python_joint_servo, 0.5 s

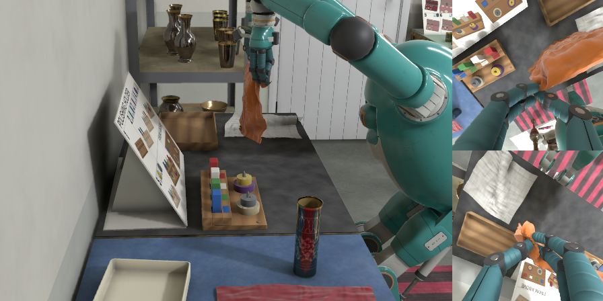R joints 154 45 -92 76 125 -97 -65, 510 -18 266, 1 1 -100, -61 79 0, 0, tips 0 2 143, 12 14 144, -12 14 149. L joints 153 71 -92 93 -58 101 -60, 490 185 265, 0 0 -100, -42 -91 1, 0, tips 0 21 143, 12 9 142, -12 7 143. Torso joints 345. Base. Camera 525 1621 661, 4 -92 -38, -100 -4 1
right.servo_j([2.685, 0.781, -1.608, 1.318, 2.181, -1.691, -1.131])
right.gripper.move(0.000)
right.move_thumb(0.000, 0.002, 0.143)
right.move_index(0.012, 0.014, 0.144)
right.move_middle(-0.012, 0.014, 0.149)
left.servo_j([2.662, 1.242, -1.609, 1.630, -1.010, 1.767, -1.048])
left.gripper.move(0.000)
left.move_thumb(0.000, 0.021, 0.143)
left.move_index(0.012, 0.009, 0.142)
left.move_middle(-0.012, 0.007, 0.143)
torso.move(0.345)
base.move(0.000, 0.000, 0.000)

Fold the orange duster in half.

right.servo_j([2.685, 0.786, -1.616, 1.322, 2.172, -1.697, -1.126])
right.move_thumb(0.000, 0.023, 0.129)
right.move_index(0.012, 0.000, 0.139)
right.move_middle(-0.012, -0.015, 0.136)
left.servo_j([2.660, 1.248, -1.614, 1.633, -1.018, 1.775, -1.047])
left.move_thumb(0.000, 0.001, 0.136)
left.move_index(0.012, 0.018, 0.136)
left.move_middle(-0.012, 0.018, 0.136)
